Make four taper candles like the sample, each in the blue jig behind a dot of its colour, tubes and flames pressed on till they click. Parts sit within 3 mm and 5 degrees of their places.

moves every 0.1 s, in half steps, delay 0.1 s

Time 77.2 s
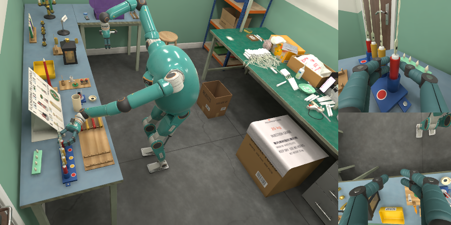C543 R415746687504599514526512404026t500478645i512521646m488521646e472672721 L387795480471510405404500530020t500519646i512482647m488482647e469752528

hold
Lm500499500
L501498502t500501500i500499500
L503498510
L506496522
L513492541
L519488559500504500500
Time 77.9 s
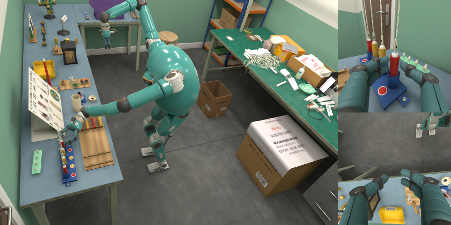C543 R415746687504599514526512404026t500478645i512521646m488521646e472672721 L389794485471510405404500530023t500521646i512480647m488480647e469751526

L521488555500516496500
L522488541500528493500
L522490522502536492500
L519492512502538492500
L516492507501538490500
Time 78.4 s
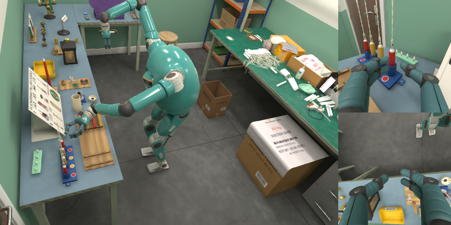C543 R415746687504599514526512404026t500478645i512521646m488521646e472672722 L393791494451513414413504550023t500521646i512480647m488480647e474746512

L514494508501538490500
L515494505503538489500
L515494505503538489500e536456448
L513492506502538492500
L514492508502536492500
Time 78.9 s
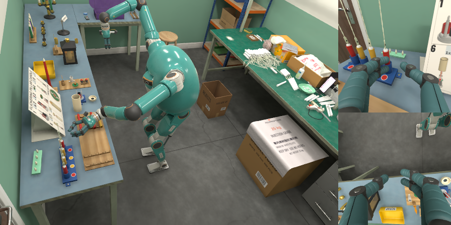C543 R415746687504599514526512404026t500478645i512521646m488521646e472672722 L397790497426521436437510577023t500521646i512480647m488480647e484736495

L516494507501536490500
L513492506501538490500
L513492506502538492500
L513494506504538491500
L513494506503538489500
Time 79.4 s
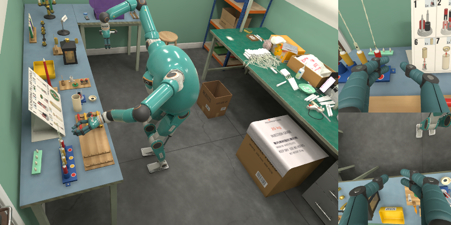C543 R415746687504599514526512404026t500478645i512521646m488521646e472672722 L400788500411528465467513594023t500521646i512480647m488480647e496726485

L511492507501538490500
L511492507501538490500
L512494509501538490500
L512494509500538488500
L513494511500538488500
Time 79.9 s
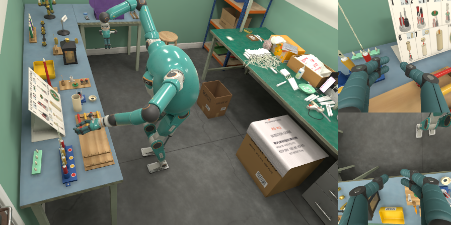C543 R415746687504599514526512404026t500478645i512521646m488521646e472672722 L403787503407538497502513599023t500521646i512480647m488480647e507718478

L512492512499538487500
L513494513498536485500
L515496517498536485500
L515498517495536484500
L516498519492534484500
